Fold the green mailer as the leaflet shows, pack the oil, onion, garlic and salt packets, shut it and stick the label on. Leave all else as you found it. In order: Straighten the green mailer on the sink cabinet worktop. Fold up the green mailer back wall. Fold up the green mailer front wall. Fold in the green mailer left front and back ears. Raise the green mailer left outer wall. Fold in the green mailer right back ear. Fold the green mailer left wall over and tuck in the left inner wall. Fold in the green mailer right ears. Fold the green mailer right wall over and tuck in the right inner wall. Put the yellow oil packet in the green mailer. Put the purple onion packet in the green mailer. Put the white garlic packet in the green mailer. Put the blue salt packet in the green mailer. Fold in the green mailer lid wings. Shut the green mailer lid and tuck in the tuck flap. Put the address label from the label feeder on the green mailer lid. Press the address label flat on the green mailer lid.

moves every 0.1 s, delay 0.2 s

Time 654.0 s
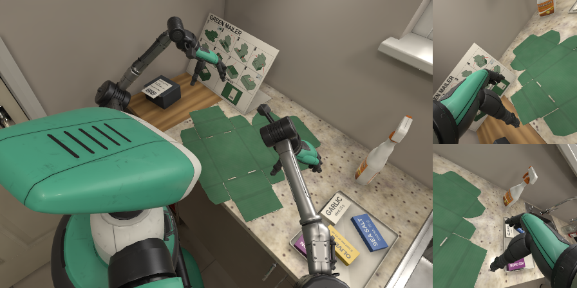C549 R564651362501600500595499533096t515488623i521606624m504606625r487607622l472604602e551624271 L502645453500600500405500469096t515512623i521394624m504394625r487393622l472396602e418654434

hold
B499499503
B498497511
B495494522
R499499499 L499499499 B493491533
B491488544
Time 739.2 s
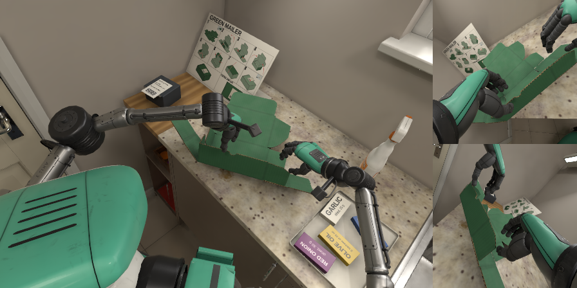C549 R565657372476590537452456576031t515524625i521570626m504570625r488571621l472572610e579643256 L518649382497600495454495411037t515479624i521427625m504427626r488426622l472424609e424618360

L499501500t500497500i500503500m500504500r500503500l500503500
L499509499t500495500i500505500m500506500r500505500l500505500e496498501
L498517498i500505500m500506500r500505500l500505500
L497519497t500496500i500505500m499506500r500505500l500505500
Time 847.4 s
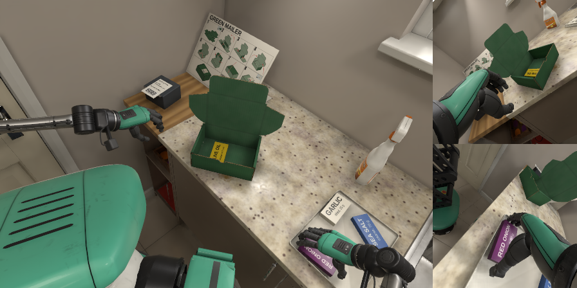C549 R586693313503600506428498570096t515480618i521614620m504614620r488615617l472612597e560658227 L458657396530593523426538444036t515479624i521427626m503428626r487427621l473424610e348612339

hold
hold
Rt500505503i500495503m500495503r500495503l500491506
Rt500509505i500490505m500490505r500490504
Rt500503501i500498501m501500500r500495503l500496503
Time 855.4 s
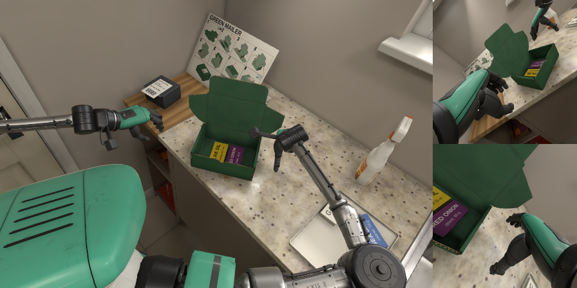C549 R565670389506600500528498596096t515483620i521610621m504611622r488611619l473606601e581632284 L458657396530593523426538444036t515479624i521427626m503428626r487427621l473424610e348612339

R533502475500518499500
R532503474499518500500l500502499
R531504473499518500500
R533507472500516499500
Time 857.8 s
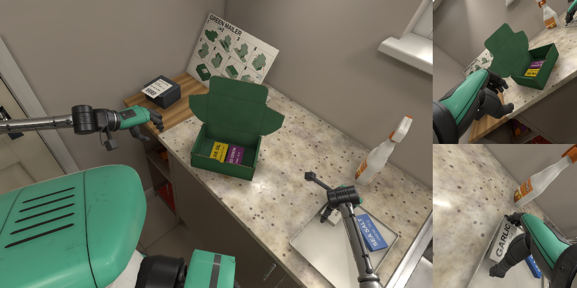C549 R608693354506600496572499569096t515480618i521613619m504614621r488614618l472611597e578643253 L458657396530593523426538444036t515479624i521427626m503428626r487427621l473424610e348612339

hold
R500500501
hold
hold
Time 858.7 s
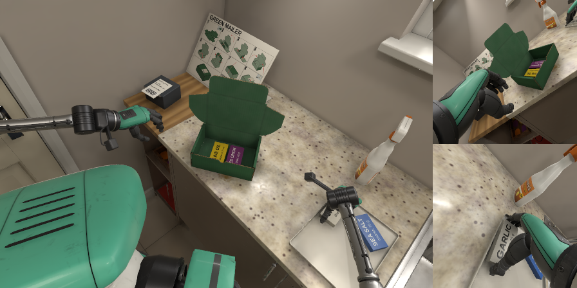C549 R608694354506600496572499569096t515484621i521610622m504609624r488610620l472607601e578643253 L458657396530593523426538444036t515479624i521427626m503428626r487427621l473424610e348612339

Rt501506501i500497501m500499500r499500500
Rt500512503i500495501m500498500r500497501
Rt500514504i500494502m500497500
Rt499512503i500493502r500499500
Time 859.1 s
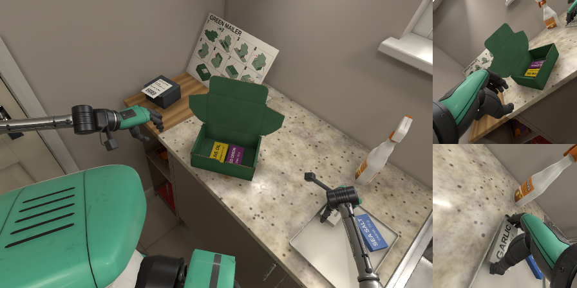C549 R608694354506600496572499569096t515485621i521609622m504608624r487608621l472603603e578643253 L458657396530593523426538444036t515479624i521427626m503428626r487427621l473424610e348612339

Rm500496501
hold
Rt499510502
hold
R500499500
R500495500
R500489500
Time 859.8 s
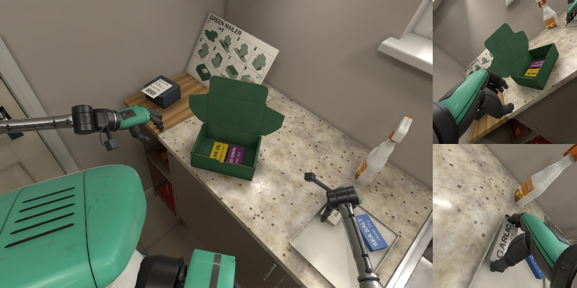C549 R608694354505600496572499569096t515487622i521609622m504608624r487609620l472602603e578643253 L458657396530593523426538444036t515479624i521427626m503428626r487427621l473424610e348612339

R498478500t498509502r501499501
R493469502
R483467511500495500500
R472470520500490500500t499509502r500496501
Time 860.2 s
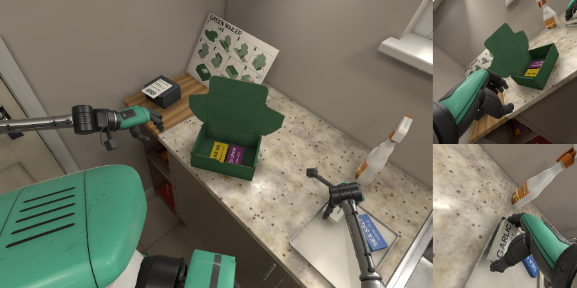C549 R607685354506600496572499569096t514487622i521609622m504608624r488609621l472602603e578642254 L458657396530593523426538444036t515479624i521427626m503428626r487427621l473424610e348612339

R466475525500487500500
R462481528500485500500
R460484529500485500500
R460486529500486500500
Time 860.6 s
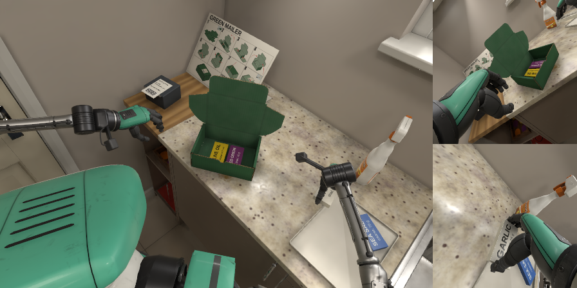C549 R593674365506600497558498581096t514487622i521608622m504608624r488608621l472602603e580639261 L458657396530593523426538444036t515479624i521427626m503428626r487427621l473424610e348612339

R460488529500486501500
R460490530500485501500
R459493529501486500500e499488529
R458495527501488500500e497486529 Le500497499
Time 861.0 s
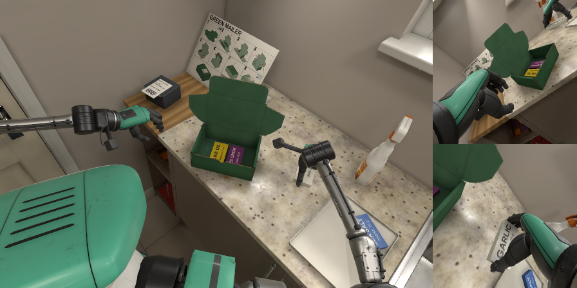C549 R578669377507600498542499591096t514487622i521608622m504608624r488608621l472602603e581636271 L458657396530593523426538444036t515479624i521427626m503428626r487427621l473424610e348612339

R456496524501491500500
R454498521500494500500
R452499517
R451500514
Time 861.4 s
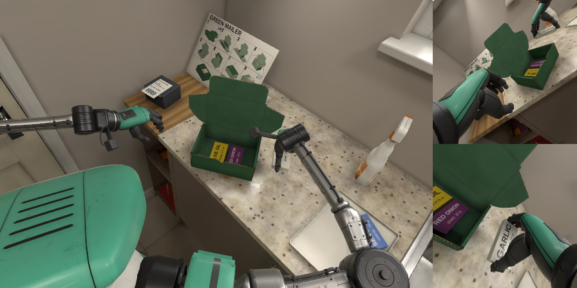C549 R557667390507600500525499597096t514487622i521608622m504608624r488608621l472602603e580630288 L458657396530593523426538444036t515479624i521427626m503428626r487427621l473424610e348612339

R452501512e487489531
R454502512e486488530 Le499504501
R459503511t500508502m500495501e484490530
R462505511
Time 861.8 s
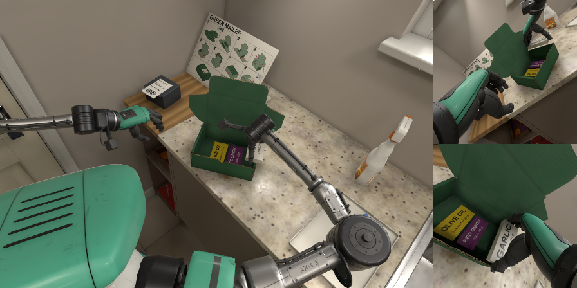C549 R539668396507600500525499597096t514487622i521608622m504608624r488608621l472602603e577627298 L458657396530593523426538444036t515479624i521427626m503428626r487427621l473424610e348611339

R464503512
R464505511
R464506510
R466505510e481496523
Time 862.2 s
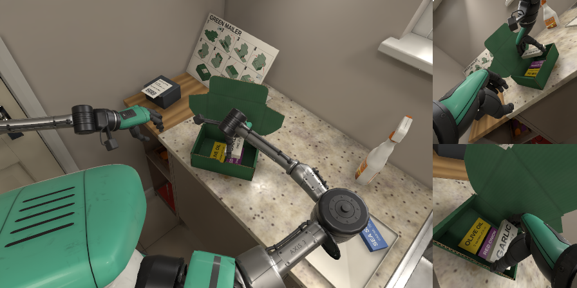C549 R522670402507600500525499597096t515486622i521608622m504608624r488608621l472602603e570623311 L458657396530593523426538444036t515479624i521427626m503428626r487427621l473424610e347613339

R479503507e487496514
hold
hold
hold
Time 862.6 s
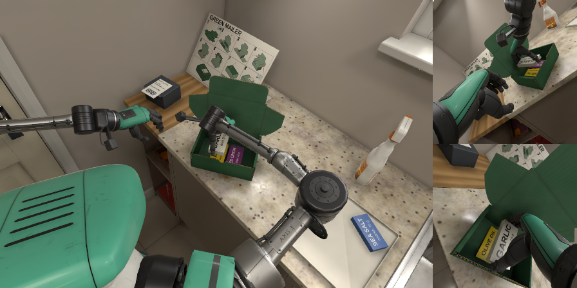C549 R511672406507600500525499597096t515486622i521608622m504608624r488608621l472602603e563622321 L458657396530593523426538444036t515479624i521427626m503428626r487427621l473424610e347613339

hold
hold
R498508504
R498516507
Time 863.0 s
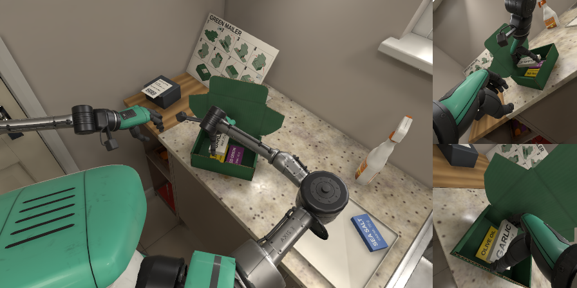C549 R511672405507600500525499597096t515487622i521608622m504608624r488608621l472602603e563622321 L458657396530593523426538444036t515479624i521427626m503428626r487427621l473424610e347613339

R499524506
R499527503
R500525500t498508502r500498501
R501521498e500505501
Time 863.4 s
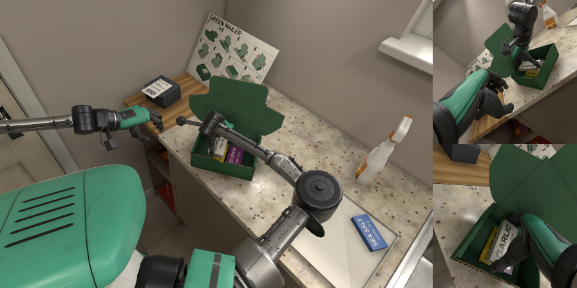C549 R510681408507600500525499597096t515487622i521608622m504608624r488608621l472602603e562626323 L458657396530593523426538444036t515479624i521427626m503428626r487427621l473424610e347613339

R500516499
R500511500
R500506500
hold
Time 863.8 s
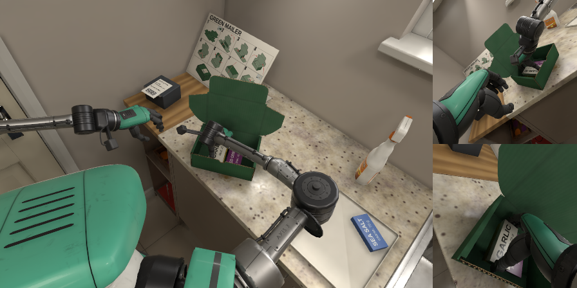C549 R510689408507600500525499597096t514486622i521608622m504608624r488608621l472602603e562628324 L458657396530593523426538444036t515479624i521427626m503428626r487427621l473424610e347613339

hold
Rt500505501i500497501m500498500
Rt501500500i500500501m500499500r500500501
Rt500499499i500501499m500501499r500501499l500501499
Rt499498499i500500499m500502499r500502499l500502499
R500500499t499499499i500500499
Rm500501500
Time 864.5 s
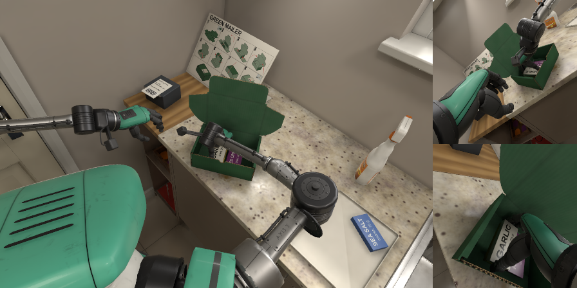C549 R510689408507600500525499597096t515484621i521610622m504609624r488609621l472603603e562628324 L458657396530593523426538444036t515479624i521427626m503428626r487427621l473424610e347613339

hold
hold
R500495500
R500487500
R500474499t500499500m500501499r500501499l500503498
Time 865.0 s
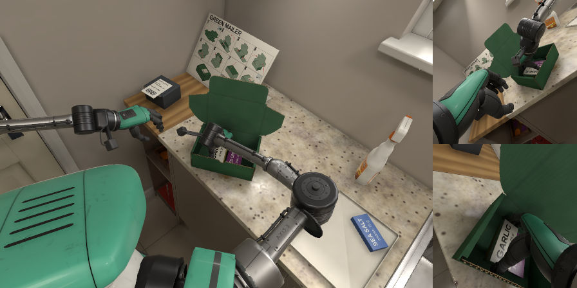C549 R510689408507600500525499597096t514484621i521610621m504610623r488610620l472604602e562628324 L458657396530593523426538444036t515479624i521427626m503428626r487427621l473424610e347613339

R500462498l500504497
R509460493t501499500r500501499e506483489
R525467485l499504497e517489478
R540479481500501500500e525499468
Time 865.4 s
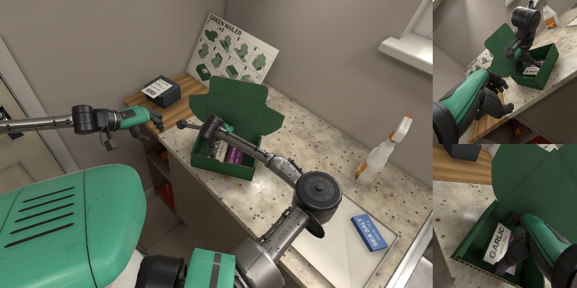C549 R511677407507600500525498597096t514484621i521610621m504611623r488611619l472606601e563623321 L458657396530593523426538444036t515479624i521427626m503428626r487427621l473424610e347612339

R550493484e525506465
R553498489
R553502491499501500500
R553501490
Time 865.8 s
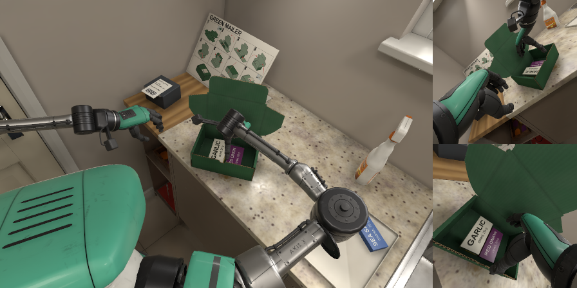C549 R529669400507600500526498597096t515483621i521610621m504611623r488612619l472606601e573625306 L458657396530593523426538444036t515479624i521427626m503428626r487427621l473424610e347612339

R553501488
R553501486500499500500
R552501484500498500500
R550501480500496500500
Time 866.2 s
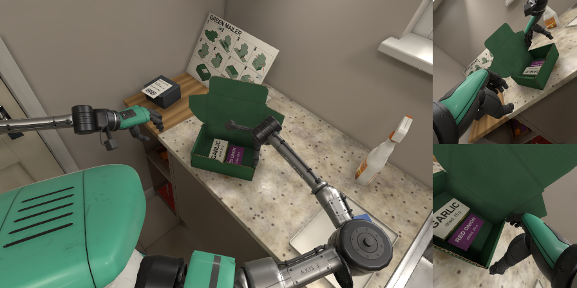C549 R549670395507600500527499596096t515483621i521610621m504611623r488612619l472606601e578629295 L458657396530593523426538444036t515479624i521427626m503428626r487427621l473424610e347612339

R547502475500493500500
R546502472500490500500
R544501469500488500500
R543501466500487500500
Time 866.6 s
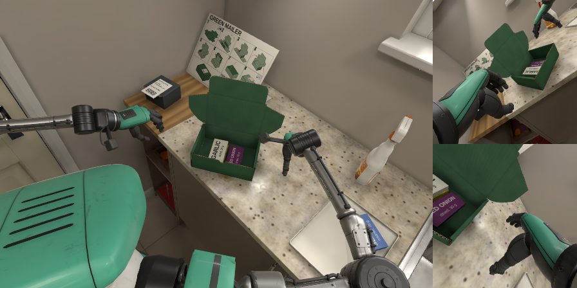C549 R571671386507600500520498598096t515483621i521610621m504611623r488612619l472606601e581634279 L458657396530593523426538444036t515479624i521427626m503428626r487427621l473424610e347612339

R542501465500486500500e497511468
R540503464500486500500e495512473
R539504463500486500500e495511477
R539504463500486500500e495509482
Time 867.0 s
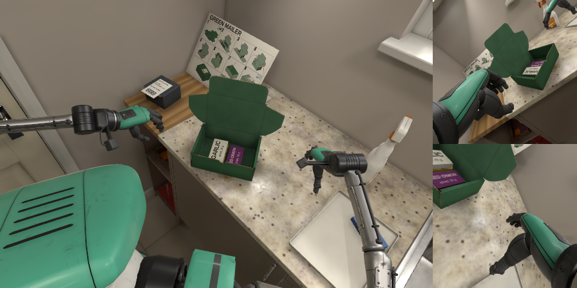C549 R592672368507600502498498600096t515483621i521610621m504611623r488612619l472606601e580640260 L458657396530593523426538444036t515479624i521427626m503428626r487427621l473424610e347613339

R539506463500487500500e496509486
R537509465500491500500e497507489
R534511469499495500500
R531512473
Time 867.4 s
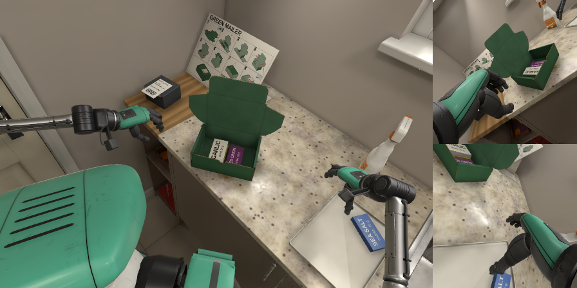C549 R606673354506600504480498598096t515483621i521610621m504611623r488612619l472606601e578643254 L458657396530593523426538444036t515479624i521427626m503428626r487427621l473424610e347613339

R529513476
R529515475
R529515475
R522511481
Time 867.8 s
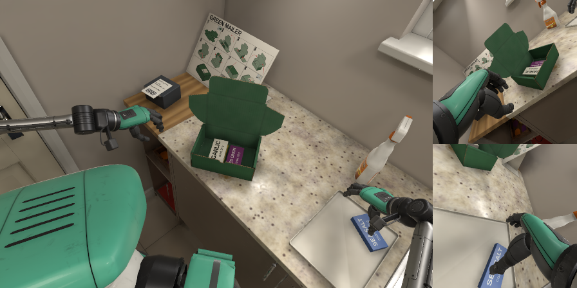C549 R622680340506600503476498597096t515483621i521610621m504611623r488612619l472606601e577645250 L458657396530593523426538444036t515479624i521427626m503428626r487427621l473424610e347613339

R510505492
hold
hold
hold
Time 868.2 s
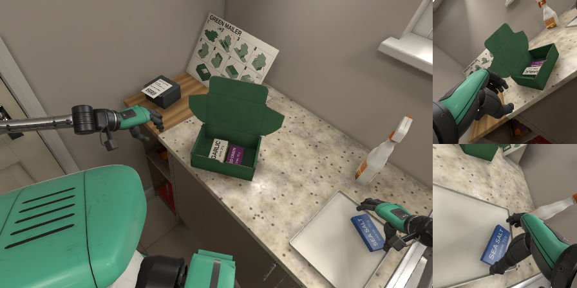C549 R629684333506600503476498597096t515483621i521610621m504611623r488612619l472606601e577645250 L458657396530593523426538444036t515479624i521427626m503428626r487427621l473424610e347613339

hold
R502511499t500497498i500503498m500503498r500503498l500504497
R503521499
R502520500i500503499
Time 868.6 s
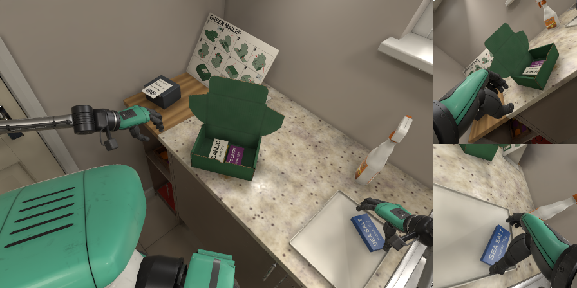C549 R629684333506600503476499597096t515483621i521610621m504611623r488612619l472606601e577645250 L458657396530593523426538444036t515479624i521427626m503428626r487427621l473424610e347613339

R500514500l499504497
R499510500
R500507500
Rl499503497
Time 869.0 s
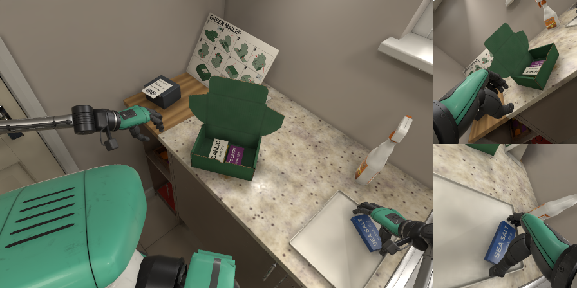C549 R630692333506600503476499597096t515480619i521614620m504614621r488615617l472609599e577645250 L458657396530593523426538444036t515479624i521427626m503428626r487427621l473424610e347613339

hold
hold
Rl500502498
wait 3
Rt500505503i500494503m500495503r500495503l499495504
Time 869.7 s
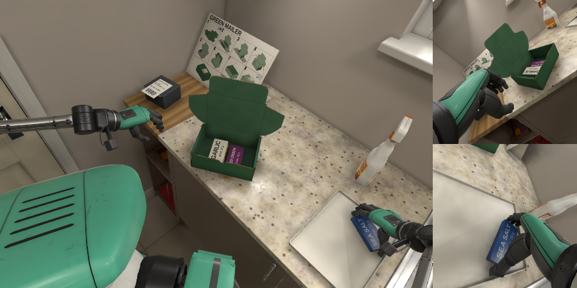C549 R630694333506600503476499597096t515480619i521614620m504614621r488615617l473609599e577645250 L458657396530593523426538444036t515479624i521427626m503428626r487427621l473424610e347613339

Rm500490505
Rt500505503i500494503m500496503r500495503
Rt500504502i500501500m500496502r500495502
Rt500504501i500499500m500501499r500495502
Rt500509502i500495501m500499499r500496501
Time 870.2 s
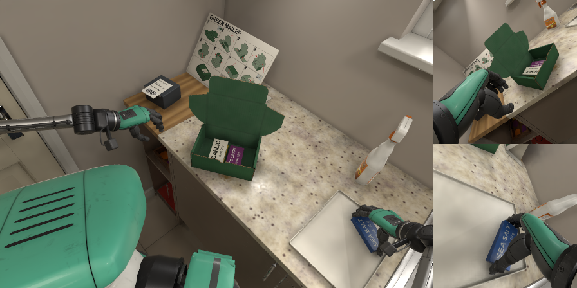C549 R630694333506600503476499597096t515483621i521609622m504608624r488609620l472604603e577645250 L458657396530593523426538444036t515479624i521427626m503428626r487427621l473424610e347613339

Rt500514503i500492502m500497500r500499500
Rm500496501
hold
Ri500493503m500495501
Rt500510502r500497501
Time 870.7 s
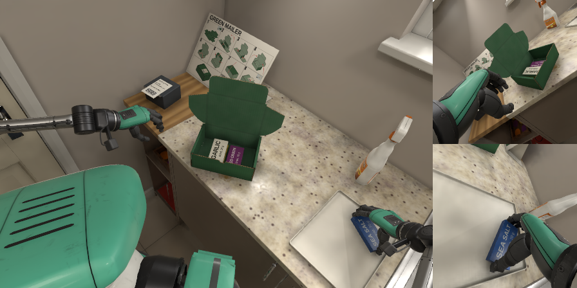C549 R630694333506600503476499597096t515487622i521610622m504609624r488609620l472603603e577645250 L458657396530593523426538444036t515479624i521427626m503428626r487427621l473424610e347613339

Ri500492503
hold
R500497500
R499491500t498509502i500491503
R498481500
R495470501t497505501i500494502m500497501r500499500e499502499
R486467509500502500500t498503500i500496501m500498500
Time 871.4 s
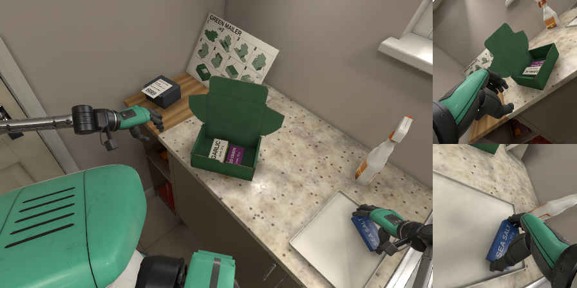C549 R630692333506600503476499597096t516487622i521610622m504609624r488609621l472603603e577645250 L458657396530593523426538444036t515479624i521427626m503428626r487427621l473424610e347613339

R473471521500506500500t498501500i500497501m500499500
R464478529500509500500t499502500i500496501m500497500
R460483533500509500500t500507502i500493503m500496501r500498501
R459487534500509500500t500510503i500492503m500496501
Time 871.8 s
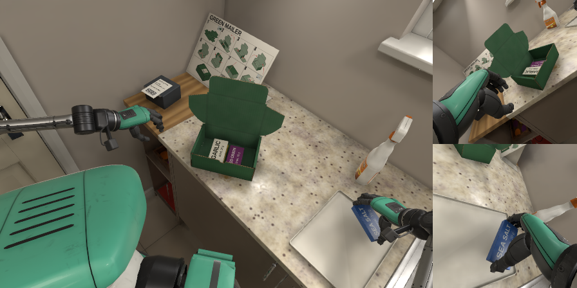C549 R621678339506600503482499598096t514486621i521610622m504609624r488609620l472603603e577645249 L458657396530593523426538444036t515479624i521427626m503428626r487427621l473424610e347613339

R459488534500510500500t500511503m500495501r500498501l500499501
R459489533500510500500t500512503r500497501
R458490533500509501500t500513503m500496501
R458490533501509501500t500512503
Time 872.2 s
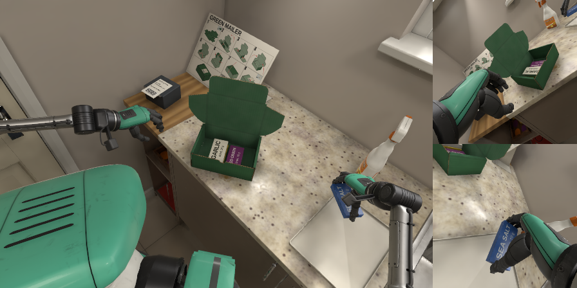C549 R604673355507600501497499600096t514485622i521608623m504607624r488608621l472603603e578642253 L458657396530593523426538444036t515479624i521427626m503428626r487427621l473424610e348613339

R458492534501509500500
R457493534500509500500
R457494533500509500500t499507502i500494502m500497501r500498501
R457496532500508500500t499505501i500495502
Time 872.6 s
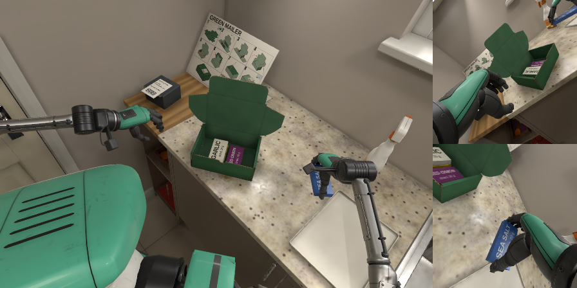C549 R586669370507600501510498599096t515486622i521609623m504608624r487608621l472602604e581638265 L458657396530593523426538444036t515479624i521427626m503428626r487427621l473424610e348613339

R456496531500507500500t499503500i500496501m500498500e500488539
R454497528500506500500t500502500i500497501e497486539
R452497525501505499500t499503501i500495502r501497501e495486538
R450499520t499508502i499493502m500496501r501496501e492489536
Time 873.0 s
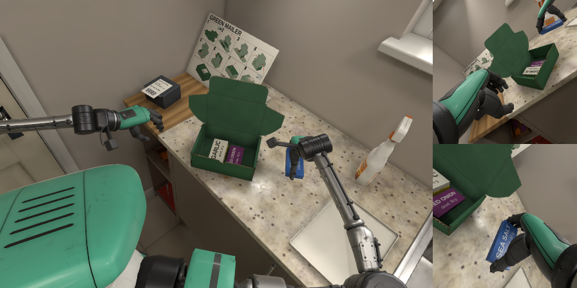C549 R570668383506600500521499598096t515486622i521609622m504608625r487608621l472602604e581634277 L458657396530593523426538444036t515479624i521427626m503428626r487427621l473424610e348612339

R448499516500501500500t499513503i499492502m500496501e491490534
R450500513t500514503e488489533
R453503513i500492503m500495501e486490532
R457508514t498511502r500496501
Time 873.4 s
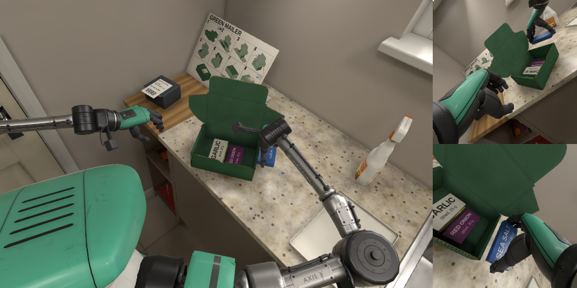C549 R548667393507600500525499597096t515486622i520608623m504608625r488607622l472602604e578629294 L458657396530593523426538444036t515479624i521427626m503428626r487427621l473424610e347613339

R461512515t497508502i500492503m500496501r500497501
R472510512t497504501i500493502
R487504505t497503501i500495502m501497501
R498500500501500500500t498503500i500496501m501498500
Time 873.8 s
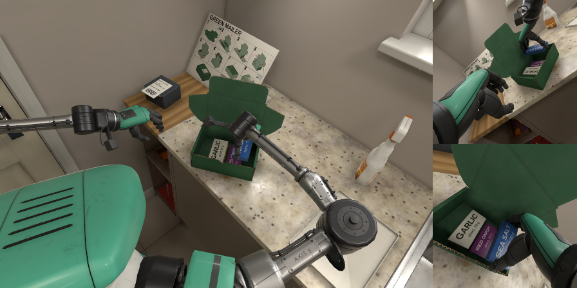C549 R529670400507600499525499597096t516487622i521610622m504608625r488608621l472602604e572626308 L458657396530593523426538444036t515479624i521427626m503428626r487427621l473424610e348612339

Rt500503501i500497501
Rt501508502i500496501m500498500
Rt501513503i500494502m500497500
R500501501t500515503i500493502
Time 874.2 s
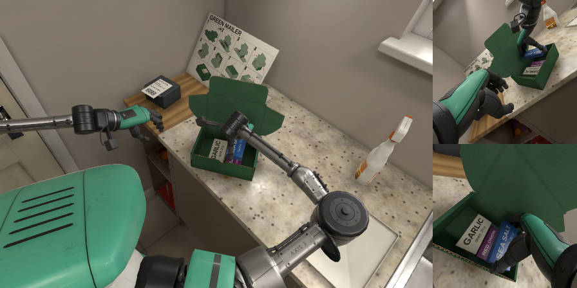C549 R526672401507600500525498597096t515484621i521608623m505607625r488607622l472602604e571626311 L458657396530593523426538444036t515479624i521427626m503428626r487427621l473424610e348612339

R499507505t498512503i500492503m500495501r500496501
R499515508t498508502i500492503m500495501r500496501
R499523506t497505501i500493502m500496501r500497501
R499527502t498504501i500495502m500498501e499506503
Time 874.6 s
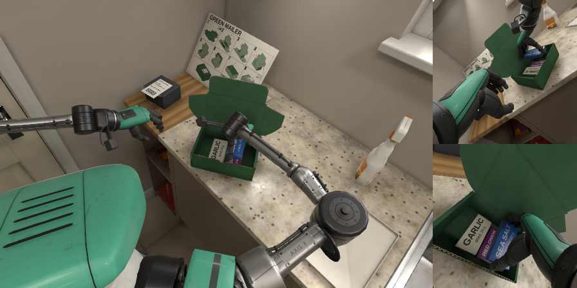C549 R526673402507600500525498597096t516487622i521610622m505609624r488608621l472602604e570626311 L458657396530593523426538444036t515479624i521427626m503428626r487427621l473424610e348612339

R500525500t498503500i500497501
R500520499t499502500m500498500
R500516499t500503501i500496501
R500512499t500508502i500494502m500496500r500497501
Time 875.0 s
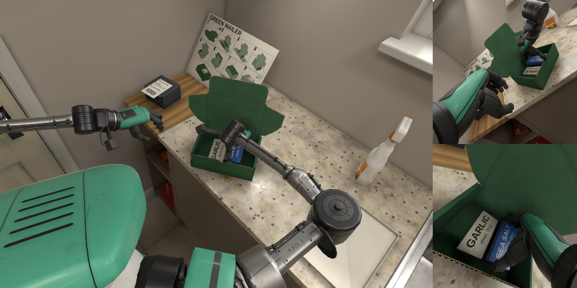C549 R525685404507600500525498597096t514485622i521609623m504608625r488608622l472602604e570630313 L458657396530593523426538444036t515479624i521427626m503428626r487427621l473424610e348612339

R500506500t500514504i500492503m500496501
hold
Rt499513503m500496501
hold
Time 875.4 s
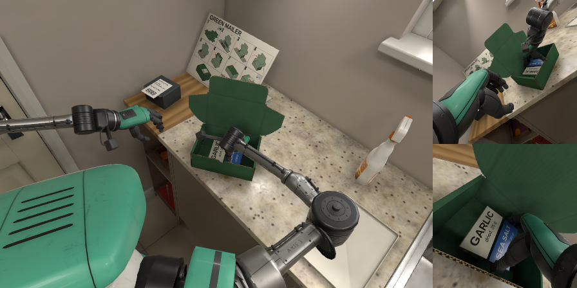C549 R525689404507600500525498597096t515485622i521608623m504607625r488607622l472602604e570631313 L458657396530593523426538444036t515479624i521427626m503428626r487427621l473424610e348612339

Rt500510503i500494502m500497501 L501499501500499500500
Rt500503501i500498501m500499500r500499500 L507492505500494500500
Rt500499500i500500499m500500499r500501500 L513484509501488499500
R501502500t500499499i500501499m500501499r500502499l500501499 L517480510502485498500
R501500499t500499499i500501499m500502499r500502499l500502499 L517480510503485498500
